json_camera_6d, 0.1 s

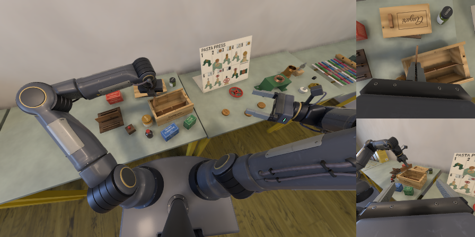R 299 -69 476, -84 -32 43, 52 -71 48, 110. L -133 -135 659, -4 19 98, 100 -7 5, 3. Base. Camera 650, 0 -51 -86
{"right": {"position": [0.299, -0.069, 0.476], "rotation": [-0.153, -0.632, -0.760, 0.517, -0.707, 0.483], "gripper": 0.110}, "left": {"position": [-0.133, -0.135, 0.659], "rotation": [-0.082, -0.979, 0.188, 0.996, -0.073, 0.050], "gripper": 0.003}, "base": [0.000, 0.000, 0.000]}

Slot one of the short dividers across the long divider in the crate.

{"right": {"position": [0.300, -0.069, 0.476], "rotation": [-0.153, -0.631, -0.761, 0.516, -0.707, 0.483], "gripper": 0.110}, "left": {"position": [-0.076, -0.138, 0.659], "rotation": [-0.298, -0.940, 0.166, 0.948, -0.271, 0.167], "gripper": 0.000}, "base": [0.000, 0.000, 0.000]}
